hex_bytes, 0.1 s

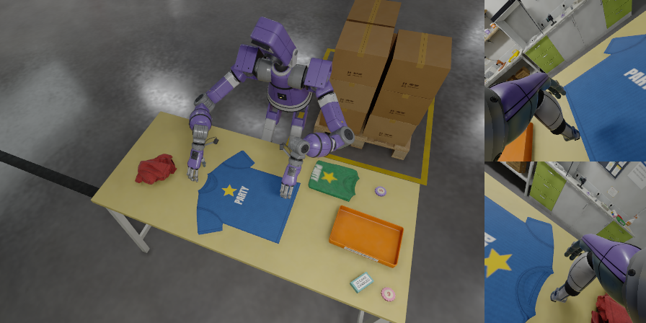R -287 1310 912, 0 100 0, -38 0 -93, 81, tips 15 -1 124, 21 96 125, 4 96 125, -12 94 122. L 144 1275 786, 0 100 1, 38 -1 93, 81, tips 15 1 124, 21 -96 125, 4 -96 125, -12 -94 122. Base. Camera 1432, -4 80 60, 100 5 0

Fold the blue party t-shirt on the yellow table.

83486D8448008008003B18008187FC8007E47FB8007DD8008007F28007E274386E8008008003B08007E87FC80081C7FB80082380080080E800800800800
